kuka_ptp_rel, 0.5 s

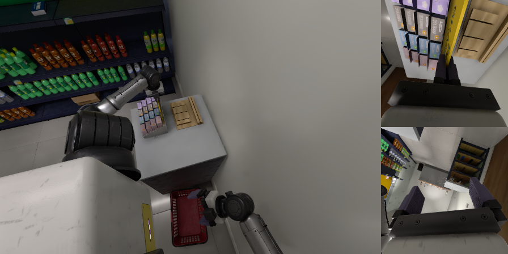R joints 58 12 -101 104 102 -68 64, 210 73 241, -71 19 -68, 18 -88 -44, 94. L joints -38 37 51 101 49 -94 60, 146 671 223, 0 4 -100, 100 1 0, 2. Torso joints 623. Base. Head 74 60. Camera 178 64 896, 13 48 -87, 96 -27 0

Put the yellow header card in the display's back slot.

L: PTP_REL {A1 1.09, A2 0.43, A3 -0.69, A4 -3.32, A5 0.94, A6 0.82, A7 -1.78}
L: GRIP(3.0)
